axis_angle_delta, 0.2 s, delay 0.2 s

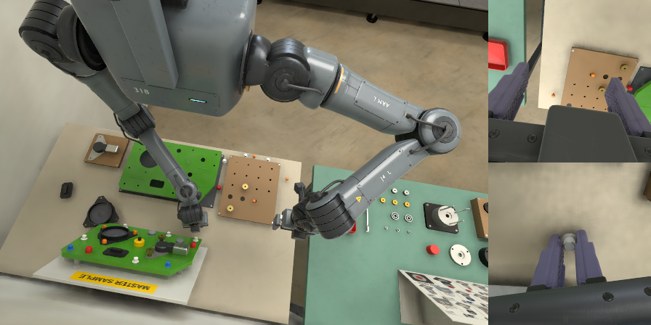R 272 40 17, 0 0 -100, -26 96 0, 18. L 280 369 320, 0 0 -100, 0 -100 0, 94. Base. Camera 451 206 1135, -40 -2 -92, -17 98 5

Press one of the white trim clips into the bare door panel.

right position: 0.0 -0.1 0.4; gripper: 0.0
base: 0.0 0.0 0.0
